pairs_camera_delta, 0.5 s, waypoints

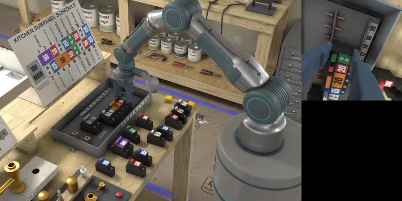R -105 -6 1846, -1 78 62, 87 31 -39, 45. Base. Camera 2065, 0 -79 -62

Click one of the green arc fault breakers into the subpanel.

position x=+0 y=-2 z=-2 rotation rx=-0.1 ry=+0.1 rz=-0.2 grip=+16 | base forward=+0 left=+0 turn_left=+0.0
